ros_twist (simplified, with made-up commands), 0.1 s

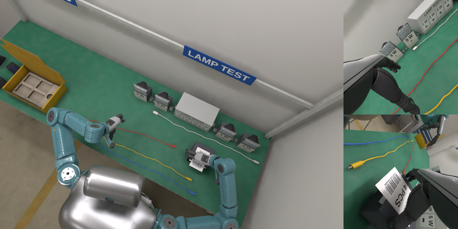R 536 -261 60, 25 2 -97, -6 100 0, 96, tips 13 -34 107, 21 127 109, 5 126 112. L 448 201 147, -3 0 -100, -100 0 3, 96, tips 15 12 123, 21 -106 124, 4 -106 125. Base. Camera 238 -148 1289, 34 11 -93, 45 -89 6

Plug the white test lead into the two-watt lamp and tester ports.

right_twist: {linear: {x: 0.000, y: 0.000, z: 0.000}, angular: {x: 0.00, y: 0.00, z: 0.00}}
right_gripper: {position: 0.096}
right_thumb: {thumb_x: 0.000, thumb_y: 0.000, thumb_z: 0.000}
right_index: {index_x: 0.008, index_y: -0.013, index_z: 0.009}
right_middle: {middle_x: 0.000, middle_y: 0.000, middle_z: 0.000}
left_twist: {linear: {x: 0.000, y: 0.000, z: 0.000}, angular: {x: 0.00, y: 0.00, z: 0.00}}
left_gripper: {position: 0.096}
left_thumb: {thumb_x: 0.000, thumb_y: 0.000, thumb_z: 0.000}
left_index: {index_x: 0.000, index_y: 0.000, index_z: 0.000}
left_middle: {middle_x: 0.000, middle_y: 0.000, middle_z: 0.000}
cmd_vel: {linear: {x: 0.000, y: 0.000}, angular: {z: 0.00}}
